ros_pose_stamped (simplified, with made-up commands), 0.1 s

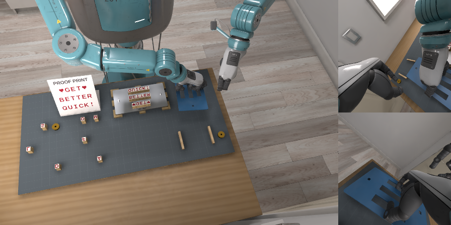R 422 192 66, 1 -1 -100, 14 99 -1, 26, tips 17 19 107, 17 74 108, 7 44 63. L 481 270 185, 0 0 -100, -91 42 0, 10, tips 15 -29 124, 15 -65 125, 7 -43 74. Base. Camera 868 -30 876, -41 14 -90, 22 97 5
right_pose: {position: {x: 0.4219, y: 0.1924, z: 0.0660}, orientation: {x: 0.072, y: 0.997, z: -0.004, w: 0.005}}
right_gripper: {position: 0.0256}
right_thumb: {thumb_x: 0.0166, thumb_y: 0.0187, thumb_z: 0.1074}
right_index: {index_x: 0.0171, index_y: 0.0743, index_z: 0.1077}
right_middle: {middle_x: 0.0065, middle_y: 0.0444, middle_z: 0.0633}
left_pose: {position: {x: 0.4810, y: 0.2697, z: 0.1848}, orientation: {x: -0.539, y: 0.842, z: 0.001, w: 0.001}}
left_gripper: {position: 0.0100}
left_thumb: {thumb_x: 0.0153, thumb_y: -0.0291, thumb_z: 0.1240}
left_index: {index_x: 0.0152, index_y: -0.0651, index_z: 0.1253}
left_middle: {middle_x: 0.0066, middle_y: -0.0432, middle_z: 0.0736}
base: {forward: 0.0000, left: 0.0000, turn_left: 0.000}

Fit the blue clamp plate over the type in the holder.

right_pose: {position: {x: 0.4205, y: 0.1644, z: 0.0660}, orientation: {x: 0.176, y: 0.984, z: -0.004, w: 0.001}}
right_gripper: {position: 0.0109}
right_thumb: {thumb_x: 0.0172, thumb_y: 0.0294, thumb_z: 0.1046}
right_index: {index_x: 0.0183, index_y: 0.0642, index_z: 0.1043}
right_middle: {middle_x: 0.0065, middle_y: 0.0444, middle_z: 0.0632}
left_pose: {position: {x: 0.4811, y: 0.2694, z: 0.1850}, orientation: {x: -0.539, y: 0.842, z: 0.001, w: 0.002}}
left_gripper: {position: 0.0099}
left_thumb: {thumb_x: 0.0151, thumb_y: -0.0289, thumb_z: 0.1240}
left_index: {index_x: 0.0152, index_y: -0.0657, index_z: 0.1255}
left_middle: {middle_x: 0.0066, middle_y: -0.0433, middle_z: 0.0734}
